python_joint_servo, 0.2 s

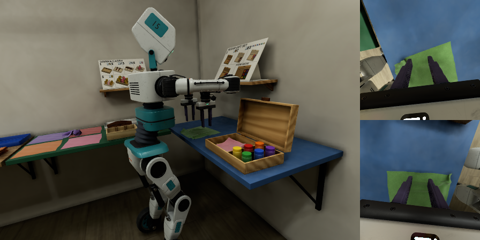R joints 88 31 -95 113 -94 85 1, 387 -91 882, 0 0 -100, -99 16 0, 44. L joints 106 35 -116 113 -84 70 -29, 406 140 883, 0 0 -100, 97 -22 0, 45. Torso joints 356. Base. Camera -408 -1080 1234, 49 84 -23, 85 -52 -8
right.servo_j([1.529, 0.544, -1.654, 1.967, -1.640, 1.486, 0.017])
right.gripper.move(0.044)
left.servo_j([1.851, 0.609, -2.031, 1.966, -1.467, 1.214, -0.510])
left.gripper.move(0.045)
torso.move(0.356)
base.move(0.000, 0.000, 0.000)

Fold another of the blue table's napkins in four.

right.servo_j([1.515, 0.546, -1.663, 1.974, -1.663, 1.468, 0.007])
left.servo_j([1.835, 0.613, -2.035, 1.965, -1.476, 1.196, -0.489])
